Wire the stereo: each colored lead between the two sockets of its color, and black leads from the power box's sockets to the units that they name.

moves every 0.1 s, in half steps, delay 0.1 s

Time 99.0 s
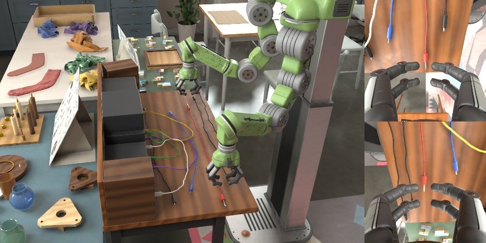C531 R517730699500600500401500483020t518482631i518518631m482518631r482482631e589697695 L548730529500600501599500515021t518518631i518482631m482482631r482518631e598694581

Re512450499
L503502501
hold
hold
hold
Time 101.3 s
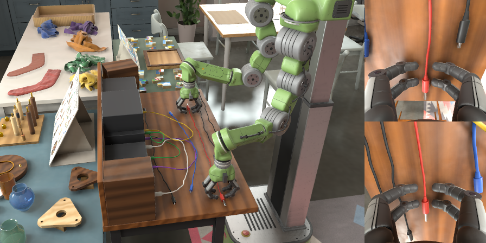C531 R518753692501600500401501488024t518480631i518520631m482520631r482480631e594703695 L546753536500600500598500518024t518520631i518480630m482480631r482520631e602702588

hold
hold
R501504502500498500500t500505500i500495500m500495500r500505500 L501504502500502500500t500494500i500505500m500505500r500495500
R501504502500496500500 L501504502500504500500
R502504499500496500500t500505500i500495500m500495500r500505500 Li500505500m500505500r500495500
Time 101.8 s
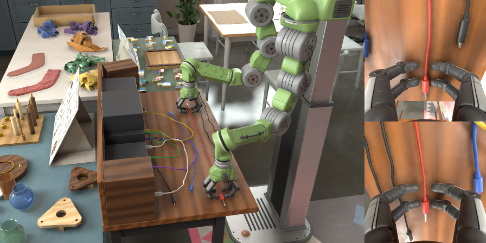C531 R518753693500600500401500487019t518482631i518518630m482517630r482482631e594703695 L546753536500600499598500517019t518517630i518482630m482483631r482518630e602702588

Rt500503500i500495500m500495500r500505500 Lt500498500i500505500m500505500r500495500
Rt500503500i500495500m500495500r500505500 L503502501t500498500i500505500m500505500r500495500
Rt500503500i500495500m500501500r500499500 Lt500498500i500505500m500500501r500500501
R501504502t500503500i500495500m500501500r500499500 Lt500497500i500505500m500499500r500501500
Rt500504500i500495500 Lt500496500i500505500
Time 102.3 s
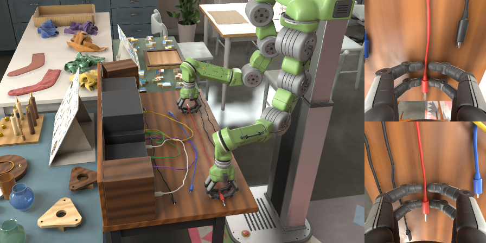C531 R518753692500600500401500486006t518488630i518510630m482514631r482486631e595703695 L546753536500600499599500517007t518513630i518489630m482486631r482514631e603702588

Rt500504500i500495500 Li500505501
Rt500504500i500495500 Lt500496500i500505500
Rt500504500i500495500 Lt500496500i500505500
R503504501t500504500i500494500 Lt500496500i500506500
Rt500503498i500494497m500495498r500505498 Lt500500499i500502499m500501499r500499499
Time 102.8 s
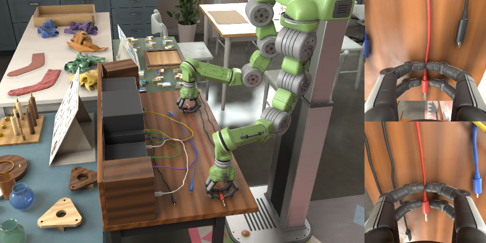C531 R518753692500600500401500485000t518491632i518507632m482515631r482485631e594703695 L546753536500600500599500517000t518509631i518493632m482485631r482515631e603702588

Rt500509493i500485490m500485492r500515492 Lt500494495i500511493m500511495r500489495
Rt500515488i500477482m500478485r500523485 Lt500488491i500519486m500519489r500481489
Rt500516488i500476481m500477485r500523484 Lt500484488i500524481m500523484r500477484
Ri500477482m500478486 Lm500522485r500478485
hold
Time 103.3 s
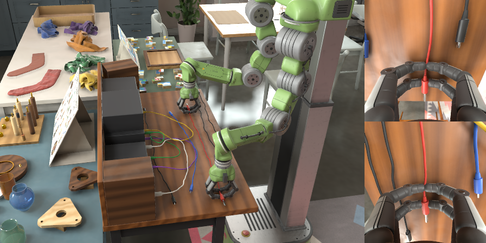C531 R518753692500600500401500486000t518493630i518505630m482511629r482487629e595703695 L546753536500600500599500517000t519508630i518494631m482488629r482512629e603702588

Rr500523485 Li500523482r500479487
Lt500485489
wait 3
R501488502 L501488502
R499472506 L497472507
R493464519i500477482e483496500 L489458527500504500500
R490466531500496500500 L481456551501510502500
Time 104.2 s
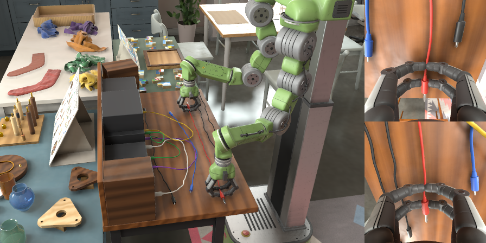C531 R518749693500600500401500485000t518493630i518505630m482511629r482487629e593702695 L546749537500600500599500516000t519508630i518494630m482488629r482512629e602701589

R485474542500484500500 L472464572501520502500
R482484548500470500500 L467474583503528501500
R479490551500462500500 L465478584504530502500
R480492549500462500500 L468482585502530503500
R480490549502462499500 L469486586502530503500
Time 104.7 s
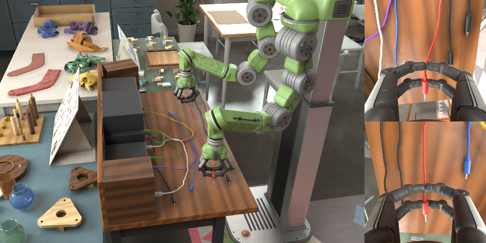C531 R514743704500600499406500467000t518493630i518505630m482511629r482487629e588700696 L539740555499600501600501497000t519508630i518495630m482488629r482512629e604699592

R480490549503462501500 L470490588504532502500
R480490549501462502500 L471492589504532502500
R481492551500462500500 L472494591504532502500
R481490551500462500500 L472494591504530502500
R480490549500462500500 L473494588503530505500
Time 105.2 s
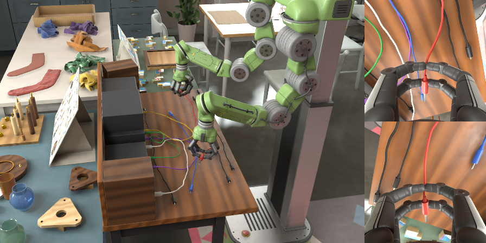C531 R509740717500600500423500436000t518493630i518505630m482511629r482487629e581697699 L531737579497600503595503469000t519508630i518494630m482488629r482512629e604699595

R482492548501462502500 L473494588503530505500
R480490549501462502500 L473492588504532502500
R480490549500462500500 L473492588504532502500
R479490548500462500500 L473492588502530503500
R478490546501462502500 L473494588504530502500
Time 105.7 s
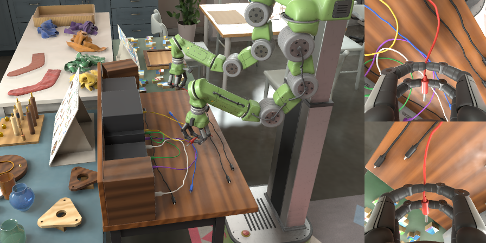C531 R503737731501600499450500413000t518493630i518505630m482511629r482487629e573693704 L523734603496600505582506443000t519508630i518494631m482488629r482512629e598698598

R473492542501462502500 L471494589505532504500
R463494535501462502500 L473494588505532504500
R455496523501462502500 L471494585502530503500
R451498516503462501500 L459498578502530503500
R447498511500462500500 L444502571504530502500e442472529
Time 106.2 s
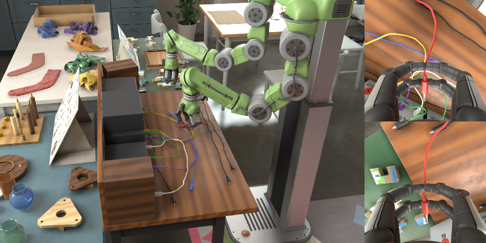C531 R494735741500600499484499401000t518493630i518505630m482511629r482487629e563688710 L516732628496600508562509422000t519508630i518494631m482488629r482512629e588696604

R447498507500462500500e471476510 L432506560505530504500e432470529
R447498507501462502500 L424510549503532505500
R448500506501462502500 L423514543503532505500
R447496507499462503500 L420516542503530505500
R448502506500464500500 L430534535503530505500
